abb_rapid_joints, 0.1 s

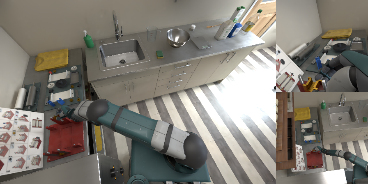R joints -69 79 66 -24 66, 307 739 159, -31 72 -62, 93 37 -2, 19, tips 15 30 124, 24 63 125, 7 64 125. Torso joints 884. Base. Camera 9 175 971, 53 0 -85, 1 -100 0
MoveAbsJ [-68.8,78.9,65.5,-24.1,65.9], vmax, fine, tool0;
g_MoveTo 18.8;
Set_thumb [15.0,29.9,124.2];
Set_index [23.9,63.2,124.6];
Set_middle [6.6,64.2,125.2];
Set_torso [883.8];
Set_base [0.0,0.0,0.0];

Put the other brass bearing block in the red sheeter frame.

MoveAbsJ [-68.8,80.5,63.9,-24.1,65.9], vmax, fine, tool0;
g_MoveTo 4.1;
Set_thumb [15.3,37.7,122.3];
Set_index [23.2,59.5,123.5];
Set_middle [6.5,60.6,124.1];
